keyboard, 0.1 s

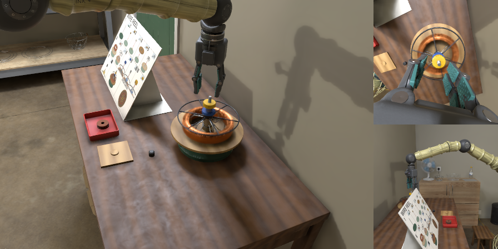R 83 474 823, 1 100 0, 97 0 -25, 49. Camera 697, 2 60 80, 100 -4 0

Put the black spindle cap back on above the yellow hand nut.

> a20 f1 s8 q4 x14
